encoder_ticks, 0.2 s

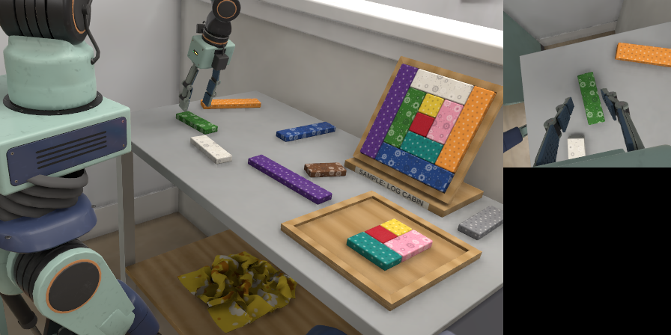R joints -36 52 -37 102 -112 -51 -123, 537 168 73, 4 33 -94, 99 -15 0, 64. Torso joints 382. Base. Camera -396 -717 521, 72 53 -44, 62 -78 8
1635,2635,1627,3203,778,1471,653,64,382,0,0,2048

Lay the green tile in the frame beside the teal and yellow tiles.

1641,2646,1634,3198,785,1475,647,64,382,0,0,2048
